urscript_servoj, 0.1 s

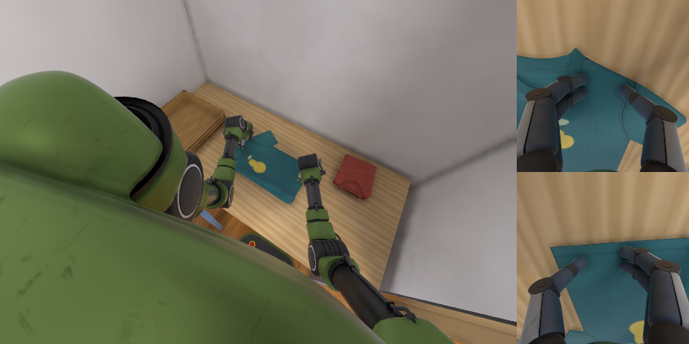R joints -34 18 74 -25 -59 -139, 562 58 18, 0 0 -100, -100 1 0, 46, tips 0 -32 145, 12 32 146, -12 31 146. L joints 27 13 81 20 -59 147, 565 433 18, 0 0 -100, 100 -1 0, 46, tips 0 32 145, 12 -31 146, -12 -32 146. Torso joints 671. Base. Camera 84 35 857, 38 25 -89, 55 -84 0
servoj([-0.5955, 0.3153, 1.2864, -0.4331, -1.0362, -2.4254]) # right
rq_move(161) # right
set_thumb([0.000, -0.032, 0.145]) # right
set_index([0.012, 0.032, 0.146]) # right
set_middle([-0.012, 0.031, 0.146]) # right
servoj([0.4710, 0.2257, 1.4119, 0.3487, -1.0254, 2.5736]) # left
rq_move(161) # left
set_thumb([0.000, 0.032, 0.145]) # left
set_index([0.012, -0.031, 0.146]) # left
set_middle([-0.012, -0.032, 0.146]) # left
set_torso([0.671])
set_base([0.000, 0.000, 0.0000])

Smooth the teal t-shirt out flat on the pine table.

servoj([-0.5974, 0.3113, 1.2860, -0.4367, -1.0333, -2.4214]) # right
rq_move(179) # right
set_thumb([0.000, -0.027, 0.145]) # right
set_index([0.012, 0.027, 0.146]) # right
set_middle([-0.012, 0.027, 0.147]) # right
servoj([0.4742, 0.2206, 1.4094, 0.3525, -1.0204, 2.5677]) # left
rq_move(180) # left
set_thumb([0.000, 0.027, 0.145]) # left
set_index([0.012, -0.026, 0.146]) # left
set_middle([-0.012, -0.027, 0.146]) # left
set_base([0.000, 0.000, -0.0001])
